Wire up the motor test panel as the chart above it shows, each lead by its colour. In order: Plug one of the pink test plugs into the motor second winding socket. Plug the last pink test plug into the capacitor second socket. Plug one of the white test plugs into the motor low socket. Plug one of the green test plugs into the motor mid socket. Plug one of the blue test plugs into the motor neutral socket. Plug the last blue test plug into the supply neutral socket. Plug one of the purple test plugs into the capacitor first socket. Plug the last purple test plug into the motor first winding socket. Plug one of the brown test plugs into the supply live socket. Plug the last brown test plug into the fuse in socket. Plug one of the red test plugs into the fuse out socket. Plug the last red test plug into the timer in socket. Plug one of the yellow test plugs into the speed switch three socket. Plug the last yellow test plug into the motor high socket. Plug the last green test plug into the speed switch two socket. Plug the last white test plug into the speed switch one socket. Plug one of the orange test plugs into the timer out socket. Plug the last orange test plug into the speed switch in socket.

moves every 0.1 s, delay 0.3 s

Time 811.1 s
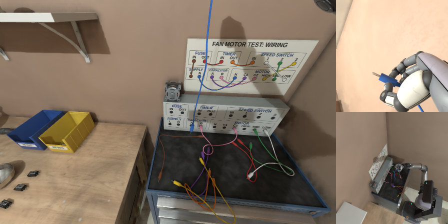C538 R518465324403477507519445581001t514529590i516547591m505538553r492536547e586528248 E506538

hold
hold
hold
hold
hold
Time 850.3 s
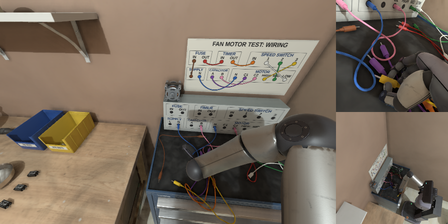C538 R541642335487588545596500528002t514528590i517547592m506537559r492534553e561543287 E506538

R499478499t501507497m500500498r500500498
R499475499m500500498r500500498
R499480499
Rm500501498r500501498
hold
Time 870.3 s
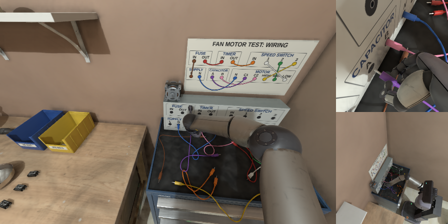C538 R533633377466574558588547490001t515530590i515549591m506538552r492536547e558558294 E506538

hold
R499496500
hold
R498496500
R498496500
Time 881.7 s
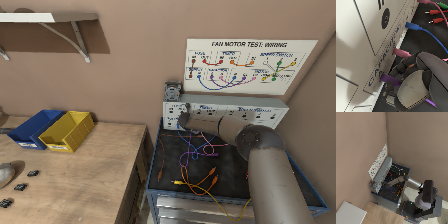C538 R534631383479572566592537488001t512531589i515550592m506538552r492536547e552559297 E506538

R499499506499500483500
hold
hold
hold
hold
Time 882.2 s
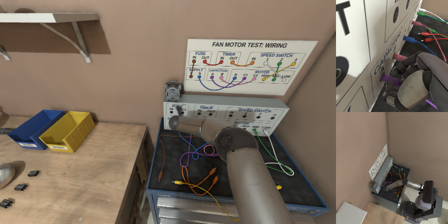C538 R535631383501577564599509487001t512531589i515550592m506538552r492536547e541563299 E506538

R499499501t504514493i503484490m500500501r500500501
R499498497t503507497i502491495m500499504r500499504
R499497495t502497501i500501499m500499506r500497506
R498495494t502494502i499504500m500498507r500499505
R498491493t501493501i499505499m500499506r500499506
R498486491500501500500i499504500r500500506
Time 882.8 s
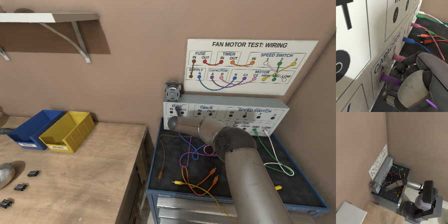C538 R535631382502577564599508487001t513531589i516550592m506538554r492536548e540563298 E506538

R498481483500506499500t500498500i500501500
R498480475499513499500r500500501
R499482468497519497500t500501500r500500499e490485495
R500486466496522497500
R503492466495524496500
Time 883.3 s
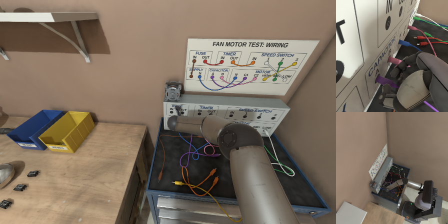C538 R534627378505577564598507484009t514524591i515555592m506536562r492534557e541556296 E506538

R506496468495524497500
R509500469496525497500
R510502471497525499500
R511503472498525500500
R512504473499525501500
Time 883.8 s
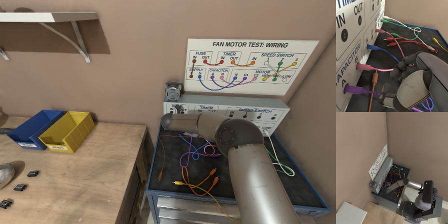C538 R536622364527580554589502454008t515525591i515554592m506536562r492534556e538554296 E506538

R512505473499525501500
R511506473499525501500
R508507473499525501500
R506508473500525501500
R507511476500524501500
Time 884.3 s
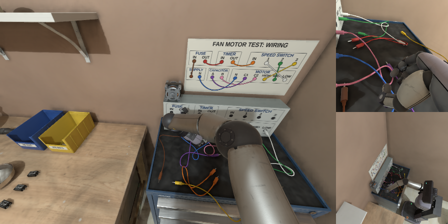C538 R541624352544581540567501425008t515525591i515554592m506536562r492534556e540557296 E506538

R509513479499524501500
R513515486499523501500
R515516492498520501500
R512512497499514500500
hold
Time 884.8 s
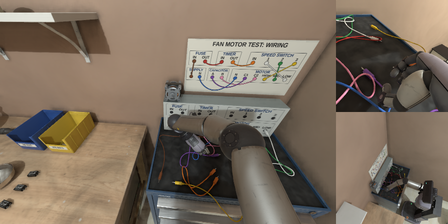C538 R545629342553582522536501407008t515525591i515554592m506536562r492534556e543561298 E506538

hold
hold
hold
hold
R509500501
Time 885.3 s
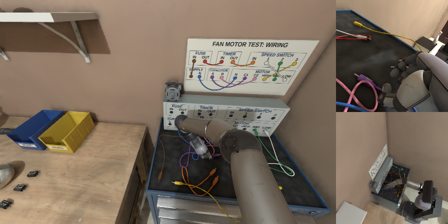C538 R549633340556582512521500402008t515525591i515554592m506536562r492534556e544565298 E506538

R518500502
R525500504
R527501504
R527501505
R526502504
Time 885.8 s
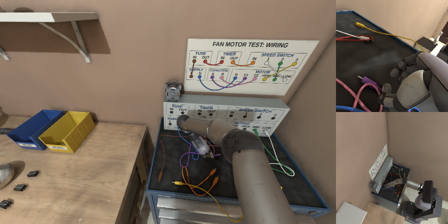C538 R553633341556582512522500402008t515525591i515554592m506536562r492534556e546565298 E506538

R521507503
R515514501500500500500
R507518500
R501519499
R495515498
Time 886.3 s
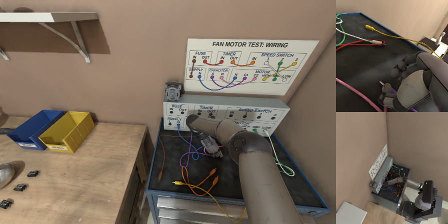C538 R563635343556582512522500402008t515525591i515554592m506536562r492534556e550567298 E506538

R491511497
R488506497
R486503497
R489502497m499501501
R493502498
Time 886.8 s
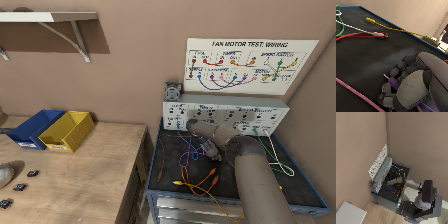C538 R563642343556582512521500402008t515525591i515554592m506536562r492534556e550572299 E506538

R497502499
Rm500500501
hold
Rr500500499
Rt500499500
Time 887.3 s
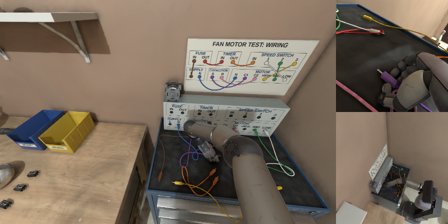C538 R560643342556582512521500402008t515525591i515554592m505537562r492534556e548572299 E506538

Rr499500499
Rt499504500i500495500
R499499500
Rt500504500r500500501
Rt500499500i500499500
